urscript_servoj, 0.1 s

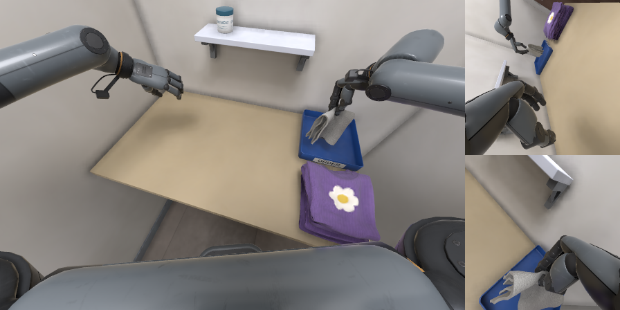R joints 71 109 -74 127 77 -54 52, 530 -376 191, -7 2 -100, 99 -13 -8, 0, tips 8 34 123, 23 47 124, 6 55 127, -13 49 122. L joints 71 79 -62 104 121 -47 -76, 632 184 206, 52 -10 -85, 13 99 -3, 52, tips 17 -12 124, 27 -81 124, 6 -81 124, -16 -81 121. Torso joints 594. Base. Head -4 55. Camera 122 -5 538, 57 -4 -82, -7 -100 0
servoj([1.2347, 1.9110, -1.2999, 2.2217, 1.3457, -0.9366, 0.9043]) # right
rq_move(254) # right
set_thumb([0.008, 0.034, 0.123]) # right
set_index([0.023, 0.047, 0.124]) # right
set_middle([0.006, 0.055, 0.127]) # right
set_ring([-0.013, 0.049, 0.122]) # right
servoj([1.2461, 1.3856, -1.0881, 1.8144, 2.1057, -0.8261, -1.3297]) # left
rq_move(116) # left
set_thumb([0.017, -0.012, 0.124]) # left
set_index([0.027, -0.081, 0.124]) # left
set_middle([0.006, -0.081, 0.124]) # left
set_ring([-0.016, -0.081, 0.121]) # left
set_torso([0.594])
set_base([0.000, 0.000, 0.0000])
set_head([-0.0697, 0.9580])

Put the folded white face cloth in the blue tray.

servoj([1.2062, 1.9467, -1.3101, 2.2105, 1.3167, -0.9480, 0.9871]) # right
rq_move(255) # right
set_thumb([0.022, 0.076, 0.102]) # right
set_index([0.022, 0.026, 0.112]) # right
set_middle([0.006, 0.037, 0.117]) # right
set_ring([-0.013, 0.048, 0.121]) # right
rq_move(115) # left
set_index([0.027, -0.082, 0.124]) # left
set_base([0.000, 0.000, -0.0002])
